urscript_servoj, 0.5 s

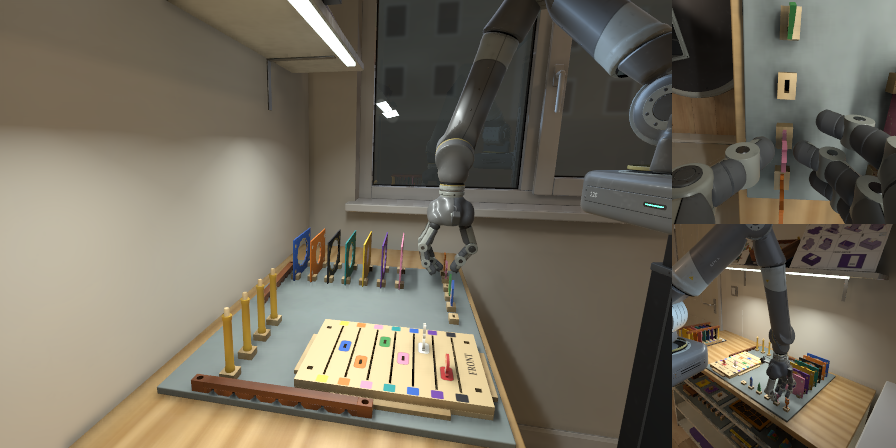R joints 62 37 18 129 -41 21 -4, 338 -283 63, 0 0 -100, 97 -24 0, 16, tips 0 -21 176, 30 37 178, 0 19 178, -30 37 178. Torso joints 834. Base. Camera 652 612 361, -3 -98 -21, -100 3 1
servoj([1.0786, 0.6521, 0.3060, 2.2589, -0.7209, 0.3614, -0.0713])
rq_move(228)
set_thumb([0.000, -0.021, 0.176])
set_index([0.030, 0.037, 0.178])
set_middle([0.000, 0.019, 0.178])
set_ring([-0.030, 0.037, 0.178])
set_torso([0.834])
set_base([0.000, 0.000, 0.0000])

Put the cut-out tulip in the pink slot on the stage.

servoj([1.0776, 0.6499, 0.3051, 2.2605, -0.7210, 0.3598, -0.0696])
rq_move(255)
set_thumb([0.000, -0.011, 0.175])
set_middle([0.000, 0.001, 0.171])
set_base([0.000, 0.000, -0.0003])
